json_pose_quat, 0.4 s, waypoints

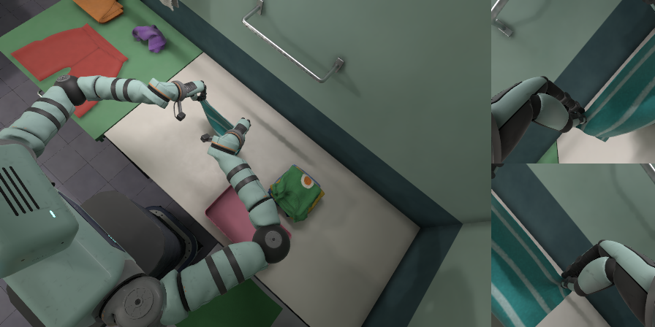R 611 -68 189, 27 3 -96, 95 13 27, 0, tips 12 30 104, 18 39 104, 4 39 105. L 614 126 190, 28 -4 -96, -95 14 -28, 0, tips 14 -30 104, 18 -41 105, 4 -38 105. Base. Camera 266 -272 1037, 29 13 -95, 65 -75 10
{"right": {"position": [0.611, -0.068, 0.189], "rotation": [0.092, 0.652, 0.746, 0.103], "gripper": 0.000, "thumb": [0.012, 0.030, 0.104], "index": [0.018, 0.039, 0.104], "middle": [0.004, 0.039, 0.105]}, "left": {"position": [0.614, 0.126, 0.190], "rotation": [0.093, -0.648, 0.748, -0.108], "gripper": 0.000, "thumb": [0.014, -0.030, 0.104], "index": [0.018, -0.041, 0.105], "middle": [0.004, -0.038, 0.105]}, "base": [0.000, 0.000, 0.000]}

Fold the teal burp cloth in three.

{"right": {"position": [0.611, -0.068, 0.134], "rotation": [0.092, 0.652, 0.746, 0.102], "thumb": [0.018, 0.066, 0.083], "index": [0.014, 0.016, 0.089], "middle": [0.005, 0.028, 0.098]}, "left": {"position": [0.613, 0.127, 0.135], "rotation": [0.090, -0.648, 0.748, -0.107], "thumb": [0.018, -0.066, 0.084], "index": [0.014, -0.016, 0.090], "middle": [0.005, -0.026, 0.097]}}
